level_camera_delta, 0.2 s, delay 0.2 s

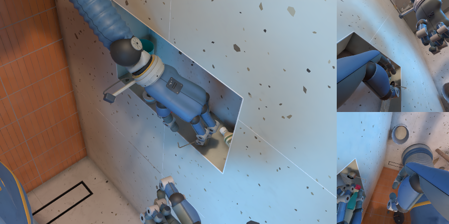R 11 903 516, -44 -5 90, -17 98 -3, 7, tips 30 52 176, 32 99 179, 11 70 119, -19 64 106. L 90 897 705, 21 97 14, -88 12 46, 59, tips 26 -32 198, 41 -117 200, 11 -117 199, -18 -64 106. Camera 998, 3 76 65, 100 -4 0

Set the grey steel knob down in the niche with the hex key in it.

R500500500500500500499t500500500i500500500m500500499r500500499 L450490479499501502500t500500500i500500500m500500500r500500500
